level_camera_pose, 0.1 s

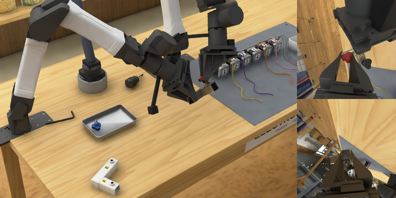R 143 890 1193, 81 58 10, -56 70 44, 25. L 179 831 1224, 3 79 -61, -15 61 78, 27. Camera 986, 1 60 80, 100 -2 0
R536722548581558510444570544025 L545708556503579439485561578027

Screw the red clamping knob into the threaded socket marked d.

R536722548581558510444570544015 L545708556504590457522541588025
